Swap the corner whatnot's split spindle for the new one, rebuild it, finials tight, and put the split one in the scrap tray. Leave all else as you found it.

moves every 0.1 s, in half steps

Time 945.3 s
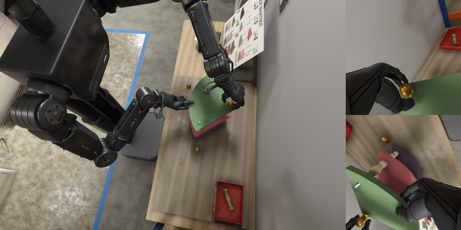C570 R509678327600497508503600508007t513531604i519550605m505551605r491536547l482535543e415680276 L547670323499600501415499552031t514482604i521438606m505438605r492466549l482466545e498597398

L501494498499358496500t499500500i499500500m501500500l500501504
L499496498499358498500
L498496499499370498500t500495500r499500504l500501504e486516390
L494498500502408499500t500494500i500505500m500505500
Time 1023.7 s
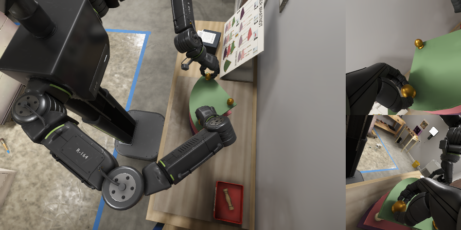C570 R518670304501600500470500596020t512522604i520554605m505555605r492534551l483533546e464613246 L528670357500600500402500521020t513478604i519444605m505447605r492467553l482467548e489604433

R497498503500614500500e450472439 L499500498501614502500r500500498l500500498e477472538
R499498504502626499500t501510498r500500498l500501498 L499500496498626501500t501492498r500500498l500500498
R499498504504622499500t501512497i499495499r500501498 L499498496498622499500t501491498i499506499r500500498l500500498
R501498504504616499500t501513497i499494499m500495499 L501498496495616497500t501490497m500505498r500500498
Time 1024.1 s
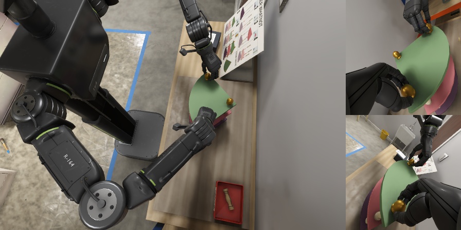C570 R518670305500600498541502591020t512522605i520554605m505554605r492534549l482534544e457607237 L528671357498600502440498580020t512478604i520444606m505447605r492467550l482466545e486599438

R499498504504610499500t501514497l500501499e486464487 L503498495495610497500i499506498r500500498l500500498e505534496
R497500505504612501500r500501499e494498493 L501498496496614499500
R497500505504624499500m500495498 L497498497496624499500r499499498l500499498
R501498504503636497500t505514497r500501499l500501499 L495498497496636499500
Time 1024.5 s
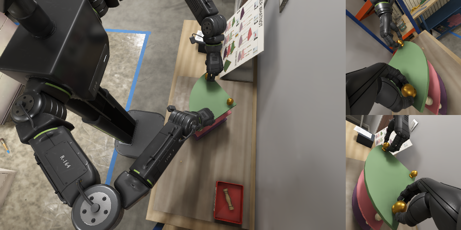C570 R517670305499600499587502549019t509522604i520554605m505555605r492535548l482535543e455604235 L528671356500600502499498600019t514478604i520445605m505448604r492466548l482466543e487605437

R503498503503646497500e540534539 L493498498496646501500e543544411
R503498503503630495500e553516554 L495498497496630501500
R501498502501588496500 L496496499496588501500
R497498503499526496500t504508498i499497499m500497499e518486518 L497496503498524501500t499494499i499503499m500502499r500499500
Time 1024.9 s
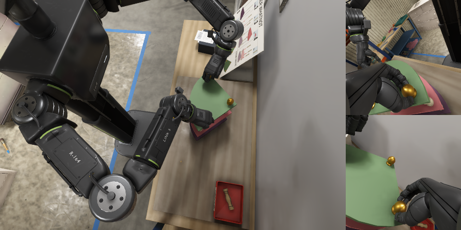C570 R518670304500600501599500488019t509522605i520553605m505554605r492535547l482535543e461608241 L528671355500600499559501581019t514478604i520445605m505449604r491466548l482465543e493611425

R494498502498454499500t500501500i500500499m500499500 L493496506500452500500t500499500i500499500m500499500r500499500
R494500502498400501500t500499500i500501500m500501500 L494496508502400499500t500501500i500499500m500499500r500501500e470474571
R494500500498372501500t500499500i500502500m500502500 L494498508502372499500t501501500i500498500m500499500r500501500e463460581
R493500498500366500500t500498500i500502501m500502500 L494498508500366500500t501502500i500498500m500499500
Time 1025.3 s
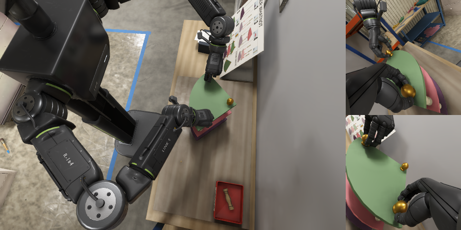C570 R517671305499600499596501527023t509521605i520555605m505557606r492535547l482535543e457604237 L528671356500600501523499597023t513479604i520443605m506445605r492466548l482465543e489608433

R497496497501374498500t500497500i500503500m500502500 L495498505498372501500t501503500i500497500m500499499
R503494497501384498500t501493500i500509500m500507500r500499502l500499501 L495496504496382499500t500507500i500493500m500491499r500500503l500501502
R506494498501388496500t502493500i500511499m500509499r500499505l500498504e508540506 L494496500496388499500t499505500i500493500m500488500r500501503l500501504e489470513
R504496499501386498500t503495500i500507500m500509499r500499505l500499503 L493496498498386499500t499504500m500489500r500500505e494508510
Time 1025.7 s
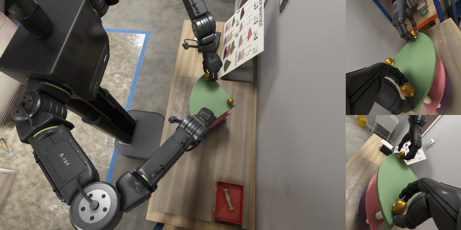C570 R517670304500600498558502581036t510515605i520563606m505563606r492534549l482534544e455602236 L528671357499600502457498590035t514484604i520436605m506438604r492467550l482466545e485599439

R498498501504378499500t502502500i500498500m500499500l501498503 L495496497498378499500t499498501i500503500m500500501r500500506l500501506
R497498503504368501500t502504500m500495500l501499504 L501494498497368497500t500494500i500504500m500504500r500499504l501501504
R497498503504366501500t501505500i500498500m500498500r500500503l501499504 L504494499496366495500t499497500i500502500m500501500r500499503
R497496503504398499500t501506500i500495500m500495500l500500503 L504494499496398495500t500495500i500505500m500504500e528520453
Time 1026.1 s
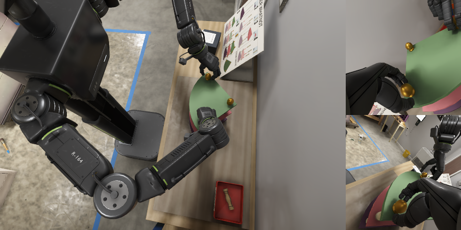C570 R518670304500600499493501600033t512517605i520562606m505563605r492534553l482532549e461612242 L527671357498600500409498542032t513481604i520438605m506437605r492466555l482467550e487604437

R497496503502440499500t500505500i500494500m500495500 L502496499499438496500i500505500m500505500
Rt500505500m500495500 Lt500497500m500505500
Rt500505500i500494500m500495500 Lt500501500i500505500m500505500
Rt500500499i500494500m500495500 Li500505500m500505500
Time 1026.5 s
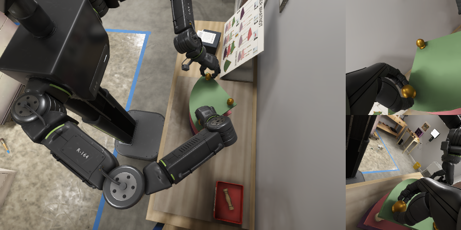C570 R517670304500600500467500595023t512521605i520555606m505557605r492534555l482533550e465614246 L528670357500600500401500517025t513480605i520443605m506442605r492466556l483467550e489605433

Ri500494500m500495500 Li500505500
Rt501503499i499498499m500499499 Li499500500m500505500
Rt501509499i499497499m500499499 Lm500505500
Rt501514497i499496498m500497498r500500498l500500498 L496500499m500505500
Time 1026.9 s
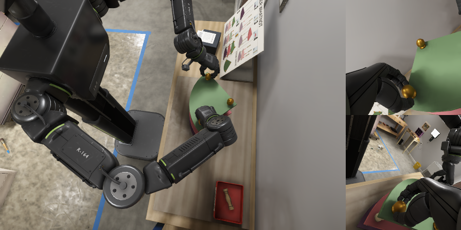C570 R518670304500600500467500595021t513521605i520554606m505556605r492534555l482533550e465613246 L528670357500600500401500517023t513481605i520444606m506447606r492466556l483467550e489605433

Rt501515496i499493498m500495498l501500498 Lt500497499i500504499m500501499
Rt501513497r500500498 Lt500492499i500506499m499502499r500500499l500500499
R498498501500504500500r500500498l501501498 L496498501500506500500t501488497i500508498m499504497r500500497l500500498
R497500503500540500500r500500498 L498498499500542500500t501488497i499507498m500505497
R497500503500584500500r500500498l500500498e462484453 L498500499500586500500t501493499i499506499m500504499l501500498
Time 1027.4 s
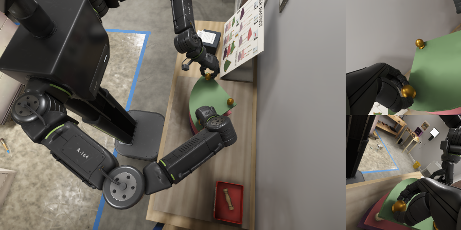C570 R518670304500600500472500596020t512522605i520554606m506555605r492534552l483533547e464613246 L528670357500600500402500522020t513478604i520445605m505447605r492466553l482467548e489605434

R497498505500616500500 L497500497500616500500r500500498l501500498
R499498504501626498500r500500498l500500498e457452450 L497500497498626501500r500500498e482462526
R499498504503622497500 L499500496498622501500t501492498i499507498m500505498r500500498l500500498
R501498504504616499500 L501498498498616499500t502491498i499508498r500500498l500500498e502476493
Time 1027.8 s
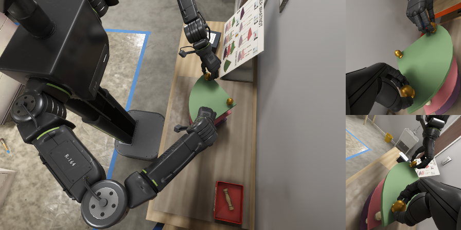C570 R517670305500600498535502594020t513522605i521554605m506555604r492534550l482533545e457607237 L527671356498600502435498576020t512478604i520445606m505446605r492466551l483467546e486600439

R499500504504612499500r500500498l500501498e486470487 L503498497497612497500t502490498m500506498r500500498
R499500504504618501500e493516491 L501498498496618499500i499507498r500500498l500500498
R499500504504628499500e505534505 L497498497496628501500r500499498e514544482
R503498503503640497500t504513496r499501499l500501499 L493498498496640501500m500504498l500499499
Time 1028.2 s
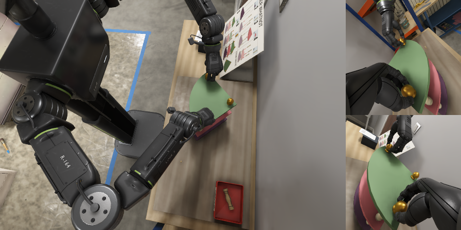C570 R517671305498600499584502554019t510523604i520553605m506556605r492534548l482534543e455605235 L528671356500600502494498600019t514478604i520445606m505448605r492466549l482467544e487604436

R504498501501648496500e547532547 L493498498494648502500
R504498501501624496500e550514550 L496498499494622502500
R502496501501580496500t505513497e539494541 L496498501496578501500m500503499r500499499e523524442
R498498501499508496500t502506499i499498500m500498500 L495498504498508501500t500495499i499504499m500502500
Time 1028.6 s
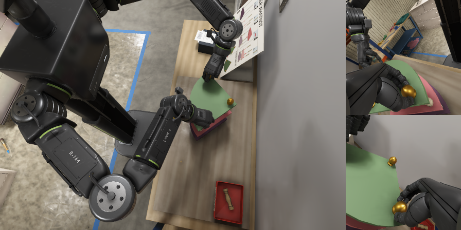C570 R518670305500600501599500489019t510522604i520552605m506555604r491535548l482535543e461608241 L528671356500600500558500581019t513479605i520445606m505448604r492465548l482466544e493609424

R494498500498440499500t500501500i500501500m500501500e478478475 L495498505502440499500t500499500i500499500m500499500r500501500
R493500498498392501500t500499500i500502500m500502500 L496498507502390499500t500501500m500499500r500501501
R493500498498368501500i500502500m500502500 L496498507500368500500t501502500i500498500m500498500
R495500495500368500500t499498500i500502500m500502500 L495498505498366499500t501503500i500498500
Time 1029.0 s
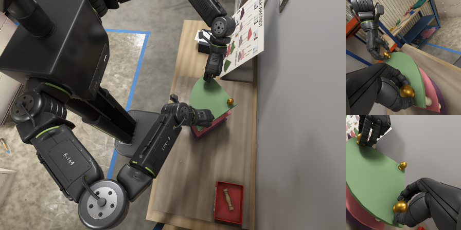C570 R518671305499600500598501522023t511521604i520555606m506557605r491535548l482535543e457604237 L528671356500600502529498596023t513479605i520444606m505445605r492466548l482466544e489608433

R499496496501378498500t499497500i500503500m500503500 L497498503496376499500t501504500i500497500m500499499e477428536
R503494497501388496500t501493500i500510499m500508500r500499503l500499501 L497496503496386499500t500508500i499491499m500492499r500500502l500501503e486430516
R506494498501392496500i500511499m500509500l500498504e508542506 L494496500496390501500t500505500i499491499m500490499r500502503e491464511
R502496499501386498500t502496500i500507500m500505500l500499503 L494496500498386501500t499503500i499494499m501491500r500501505
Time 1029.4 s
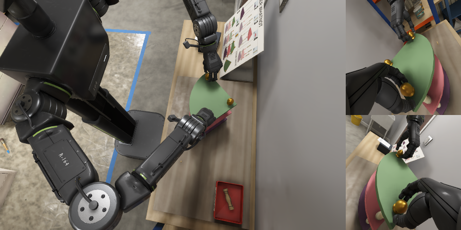C570 R517671304500600498557501582037t511515604i520564605m506565605r491534550l482534544e455602236 L527671357499600502455498589037t513486605i520435605m505437605r492466550l482467546e486598438

R498498501502378499500t502502500i500498500m500496500r500500505 L495496497498378499500t499497500i500503500m501501500l500499503
R496498501504366501500i500495500l501499503 L501494498497368497500i500506500l500500503
R497498503504370501500t501505500i500497500m500498500r500500504l501499504e562540572 L503494497496370495500t500495500i500502500m500502500r499499502l500500503
R497498503504402501500t500505500i500495500m500495500 L502494499498402494500t500494500i500505500m500504500
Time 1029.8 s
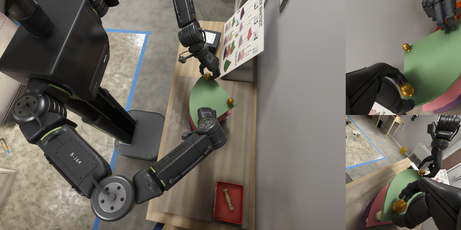C570 R518671304500600499491501600033t513517604i520562605m506562605r491534554l482533548e461612242 L527671357498600500409498541033t512483605i520438605m506437605r492467554l482467549e487603436

R497498503502444499500m500495500r500500501 L500496500499442496500m500504500
Rt500504500i500495500 Lt500495500r500500501
Rt500504500i500495500m500495500 Lt500495500i500505500m500504500
Rt500504500i500495500m500495500 Lt500501500i500505500m500504500
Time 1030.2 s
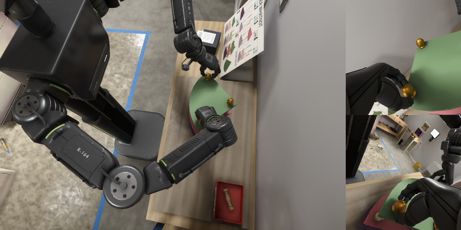C570 R518670304501600500467500595024t512521605i520557605m506557605r491534555l482533550e465613246 L527670357500600500401500517024t512478605i520442605m506441605r491466555l482467550e489604433

R496498501t500499500i500495500m500495500 Li500502500m500504500
Rm500500499 Lt500502500i500499500m500504501
Rt501506499i499498500m500498499 Li500499500m500504501
Rt501512497i499497499m500496498r500500498l500501498 Lm500505500
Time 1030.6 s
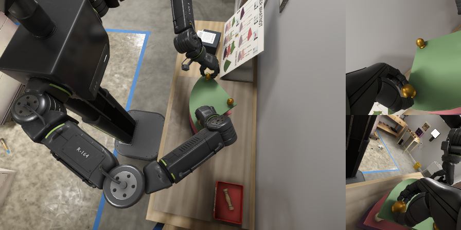C570 R518670305500600500467500595022t512520605i521554606m506556605r491534555l482533550e465613246 L528670357500600500401500517024t512480605i520442606m506445606r491466555l482467550e489604433

Rt501513497l501500498 Lt501494499i500504499m500501499
Rt501511498i499496499r500500497 Lt501490498i500506499m499503498r500500498l500500498
R498498501500504500500t501509498l501500498 L496498499500506500500t501490498l501500498
R496498501500540500500t501510498m499495499r500500498 L498498499500542500500m500504498r500500497
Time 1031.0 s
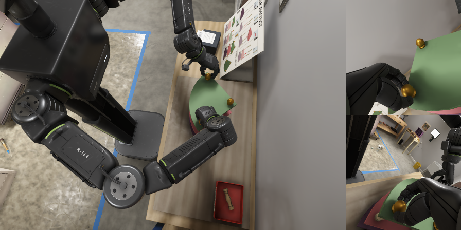C570 R518670304500600500467500595020t512522605i520555606m506555605r491534553l483533548e465613246 L528670357500600500401500517020t512477605i520443605m505446605r492466555l482467549e489604433

R497498503500584500500r500500498l500500498 L499498498500586500500i499506499m500505498l501499498
R497498503500616500500e447470438 L499500498500616500500r500500498
R497498505502626499500t501511497i499495498r500500498l500500498 L499500498498626501500t501491498r500500498l500500498e482464526
R499498504504622499500t501512497r500500498 L501498498498622499500t501490497i499506498m500505498r500500498l500500498
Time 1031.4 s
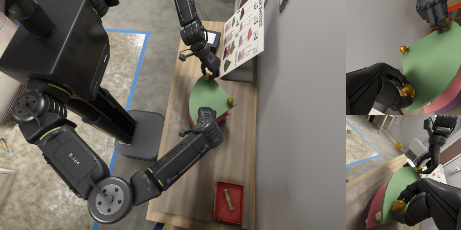C570 R518671305500600498519502598020t512522605i520554606m505554605r492534551l482533546e458609238 L527671357498600501424498564019t512477604i520444606m505446605r492466552l482466547e486601438

R499498504504616499500t501514496i499494498m500495498r500500498l500501498e480440481 L503498497497614497500t501489497i499507498m500506498r500500498e504476491
R499498504504610499500r500501498e486474487 L505498496495608497500r500500498l500500498
R497498505504614499500 L503498495498614499500r500500498
R499498504504624499500l500501499 L499496496496626499500t501488497r500499498l500499498
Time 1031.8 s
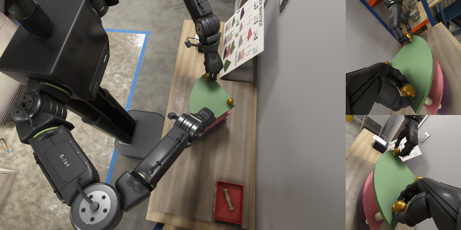C570 R517671305499600498573502569019t510523604i520554605m505555605r492534548l482534544e455603235 L528671356499600502475498597019t513477604i520444605m505447605r492466549l482466544e487601437

R501498504503638497500 L496496495496638501500m500504499e533564439
R503498503503646497500t505512497m500493497r500501499 L495496497494646502500
R502496501501626496500e549520549 L495496497496626501500e540530408
R501496502501584496500e542500544 L496496499496584501500t499488497i499508498r500499499
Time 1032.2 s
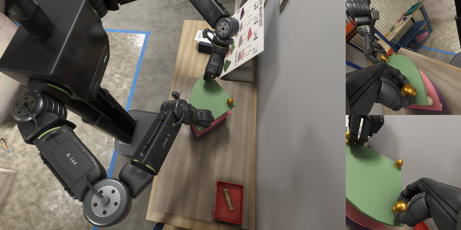C570 R518671305499600500599501510019t510523604i520554605m505555605r492535548l482535543e459608239 L528671356500600501540499592019t514477604i520444605m505448605r492466548l482465543e492610427

R498496501499518496500t502507498i500498499m500497499 L496496501498516501500t499494498i499504499m500502499
R496498501498448499500t499501500i500501500m500501500r500499500 L493498504500446500500t500499500i500499500m500499500r500501500
R493498498498396501500t499500500e459470459 L491498507502396501500t500501500r500501501e469476573
R493498498498370501500t499499500i500502500m500502500 L493498506502370501500t501501500i500498500m500498500
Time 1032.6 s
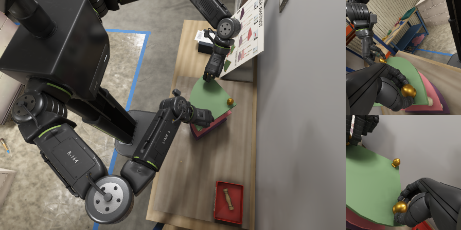C570 R518671305500600500599500511022t510521604i520554605m505556605r492535548l482535543e459605239 L528671356500600500539500592021t513478605i520443606m505446605r492466548l482465543e491609429

R495498495500368500500t500499500i500503500m500502500 L493498506500366500500t501502500i500498500m500498500
R499496496501378498500t500497500i500503500m500503500 L495498504498376499500t501503500i500497500m500498500e477430536
R503494495501390498500t501493500i500509500m500508500r500500502l500500502 L494496502498388499500t500508500i500491500m500490500r500500502l500500502
R505494496501396498500t502493500i500509500m501508500r500499505l500499503e507542502 L492496500496396501500t499507500i499493500m500489500l500501503e491458507
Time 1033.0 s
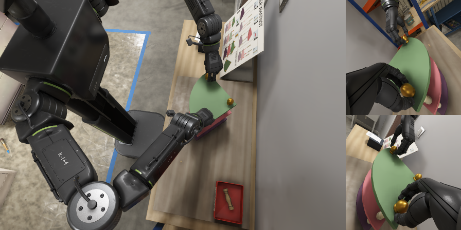C570 R517671304499600499574502567027t510520604i520558605m505560605r492534548l482535543e455599236 L528671357500600502477498597026t514480605i520440606m505443606r492466548l482465543e486598437

R504496499501392498500i500506500m501505500l501498504 L491496498496394501500t499505500i499496500m500492500r500499504l501502503e494506510
R498498501504384499500t502502500i500498500m501498500r500500506l501498506 L495498497498386501500t499498500i500503500m501502500r500500506l501502505
R497498503504372499500t502506500i500498500m500497500 L501496498499374496500t500493499i500503499m500504499
R495498504504366501500t501502500i500499500m500499500l500500503 L504494499499366496500t500497500i500502500m500501500l500500503
